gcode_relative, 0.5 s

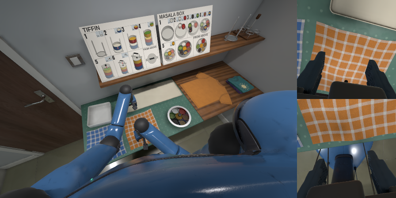R 288 -39 172, 0 0 -100, 14 -99 0, 70. L 530 -2 171, 0 0 -100, 15 -99 0, 70. Base. Camera 97 -22 911, 54 -15 -83, -28 -96 0

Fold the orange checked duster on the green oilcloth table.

M100 (base) -4.1 2.1 -3.8
